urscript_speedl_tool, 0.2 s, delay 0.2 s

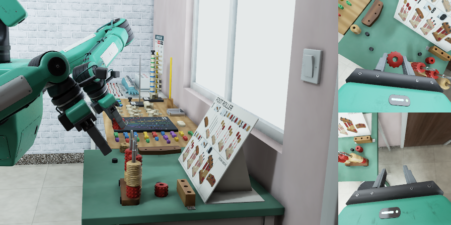R -142 271 913, 53 83 17, 30 0 -95, 49. L -165 333 1404, 46 83 31, 55 1 -84, 42. Camera 523, 1 20 98, 100 -3 0

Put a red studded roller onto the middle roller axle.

speedl(in_tool([0.000, 0.000, 0.000, 0.00, 0.00, 0.00]), a=5) # right
rq_move(142) # right
speedl(in_tool([0.052, 0.217, -0.058, -0.69, 0.00, 1.10]), a=5) # left
rq_move(181) # left
